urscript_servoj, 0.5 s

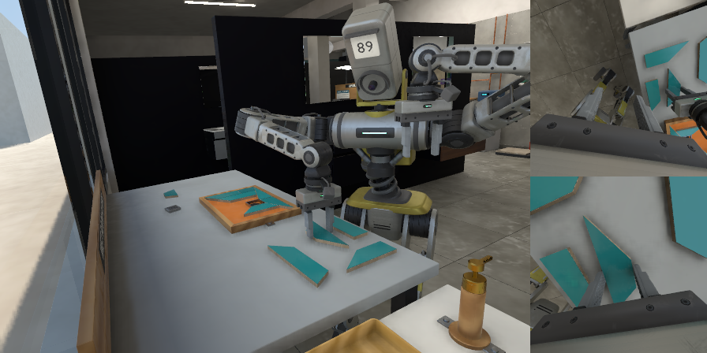R joints 104 24 -109 105 -80 74 -158, 403 -63 20, 0 -1 -100, 82 -57 0, 49. L joints 134 48 -97 122 128 -96 105, 300 160 225, 0 0 -100, 52 -85 0, 55. Torso joints 369. Base. Camera 1110 275 386, -79 -56 -25, -56 82 -8
servoj([1.8188, 0.4259, -1.9080, 1.8307, -1.4045, 1.2991, -2.7633]) # right
rq_move(141) # right
servoj([2.3355, 0.8367, -1.6980, 2.1218, 2.2398, -1.6842, 1.8378]) # left
rq_move(127) # left
set_torso([0.369])
set_base([0.000, 0.000, 0.0000])

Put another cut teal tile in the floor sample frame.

servoj([1.9134, 0.5017, -1.8628, 1.8723, -1.3157, 1.3757, -2.6419]) # right
rq_move(163) # right
servoj([2.3356, 0.8354, -1.6980, 2.1216, 2.2399, -1.6839, 1.8385]) # left
set_base([0.000, 0.000, -0.0004])
